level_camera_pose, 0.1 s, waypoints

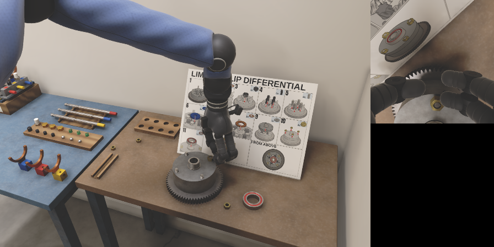R 65 646 750, 0 100 0, 39 0 -92, 19, tips 0 -20 158, 15 21 160, -15 22 161. Base. Camera 1524, -3 57 82, 100 6 0
R516661438500600500539500408019t500500500i500500500m500500500 B500500500

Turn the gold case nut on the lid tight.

R513661438500600501539501408019t500498500i500500501m500499500
